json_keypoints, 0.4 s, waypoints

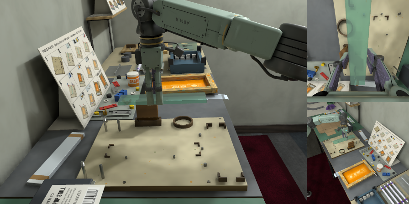R 777 17 149, 0 0 -100, 1 100 0, 49. Base. Camera 711 722 454, 9 -90 -42, -100 -7 -7
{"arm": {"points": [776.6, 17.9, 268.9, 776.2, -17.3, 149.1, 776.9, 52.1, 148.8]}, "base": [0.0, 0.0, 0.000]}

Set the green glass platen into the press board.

{"arm": {"points": [798.5, 92.7, 203.6, 798.3, 63.1, 83.5, 798.4, 123.2, 83.7]}, "base": [-0.1, 0.1, 0.000]}
